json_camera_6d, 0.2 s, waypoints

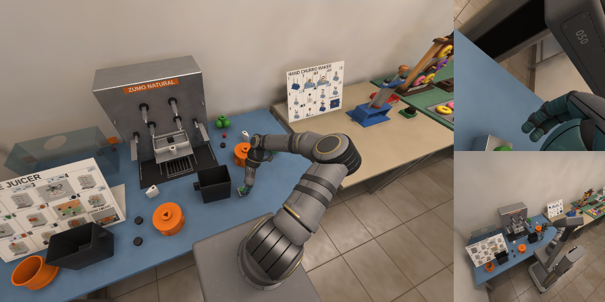R 80 160 798, -25 58 77, -16 76 -63, 42, tips 13 12 105, 18 67 105, 4 67 105. Base. Camera 785, 0 -64 -77
{"arm": {"position": [0.080, 0.160, 0.798], "rotation": [0.954, 0.284, 0.098, -0.163, 0.761, -0.628], "gripper": 0.042, "thumb": [0.013, 0.012, 0.105], "index": [0.018, 0.067, 0.105], "middle": [0.004, 0.067, 0.105]}, "base": [0.000, 0.000, 0.000]}

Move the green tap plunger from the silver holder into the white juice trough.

{"arm": {"position": [0.074, 0.176, 0.818], "rotation": [0.952, 0.291, 0.093, -0.171, 0.760, -0.627], "gripper": 0.042, "thumb": [0.013, 0.013, 0.104], "index": [0.018, 0.067, 0.105], "middle": [0.004, 0.067, 0.105]}, "base": [0.000, 0.000, 0.000]}
